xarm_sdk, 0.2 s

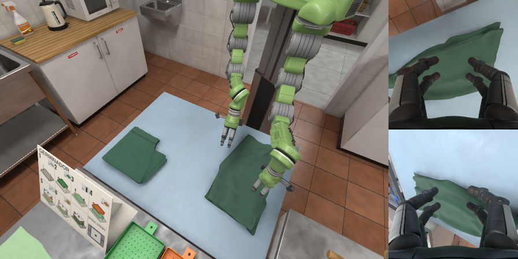R 431 233 944, 34 29 -89, -70 -55 -45, 56, tips 18 -36 147, 18 36 146, -18 36 146, -18 -36 146. L 440 516 951, 0 1 -100, 99 16 1, 55, tips 18 36 146, 18 -36 146, -18 -36 147, -18 36 146. Base. Camera 881 665 1764, -32 -55 -77, -87 50 1
right.set_servo_cartesian([430.7, 232.5, 944.5, -153.4, 0.9, -51.2])
right.set_gripper_position(375)
right.move_thumb(18.0, -35.8, 146.7)
right.move_index(18.4, 35.8, 146.2)
right.move_middle(-18.4, 35.9, 146.2)
right.move_ring(-18.4, -35.7, 146.4)
left.set_servo_cartesian([439.5, 516.2, 950.5, 179.7, -0.4, 99.3])
left.set_gripper_position(372)
left.move_thumb(18.4, 35.6, 146.3)
left.move_index(18.4, -35.6, 146.2)
left.move_middle(-18.4, -35.6, 146.5)
left.move_ring(-18.4, 35.6, 146.5)
base.move(0.0, 0.0, 0.0)

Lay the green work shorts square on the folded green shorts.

right.set_servo_cartesian([446.0, 237.7, 947.4, -156.1, 4.2, -58.8])
right.set_gripper_position(377)
right.move_thumb(18.0, -35.9, 146.7)
right.move_index(18.4, 36.1, 146.2)
right.move_middle(-18.4, 36.2, 146.2)
right.move_ring(-18.4, -36.3, 146.4)
left.set_servo_cartesian([430.0, 509.4, 956.3, 179.7, -0.3, 106.3])
left.set_gripper_position(375)
left.move_thumb(18.4, 35.8, 146.3)
left.move_index(18.4, -35.9, 146.2)
left.move_middle(-18.4, -35.9, 146.5)
left.move_ring(-18.4, 35.9, 146.5)
